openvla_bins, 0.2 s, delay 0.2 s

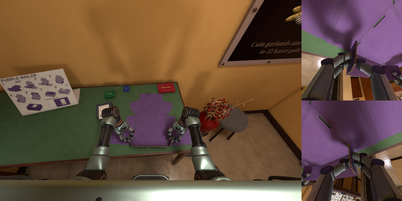R 137 249 757, -34 76 56, 82 53 -22, 0, tips 0 -5 145, 12 7 145, -12 11 147. L -137 248 757, 34 76 56, 82 -53 21, 0, tips 0 8 144, 12 -4 145, -12 -9 147. Base. Head 0 53. Camera 817, 0 -60 -80

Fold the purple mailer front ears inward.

127 127 130 122 129 129 0 128 128 128 128 129 128 128 128 128 128 128 130 122 128 128 0 128 128 128 128 127 128 128 128 128 128 128 128 128 128
